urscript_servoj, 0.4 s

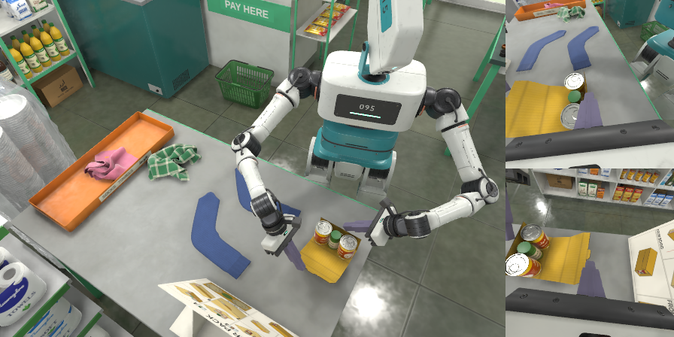R joints 65 28 -53 70 -99 77 -40, 617 -106 108, 19 51 -84, 94 -33 1, 0. L joints 52 33 -55 93 -81 80 -62, 425 21 92, -23 -67 -70, -94 33 0, 0. Torso joints 352. Base. Camera 1120 -69 1172, -61 -21 -76, -29 96 -4
servoj([1.1294, 0.4937, -0.9314, 1.2234, -1.7353, 1.3512, -0.6918]) # right
rq_move(255) # right
servoj([0.9118, 0.5813, -0.9567, 1.6221, -1.4127, 1.3933, -1.0825]) # left
rq_move(255) # left
set_torso([0.352])
set_base([0.000, 0.000, 0.0000])

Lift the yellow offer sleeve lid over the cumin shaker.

servoj([1.1351, 0.5822, -0.9115, 1.5372, -1.7149, 1.4259, -0.4502]) # right
rq_move(254) # right
servoj([0.9111, 0.5798, -0.9594, 1.6197, -1.4155, 1.3936, -1.0821]) # left
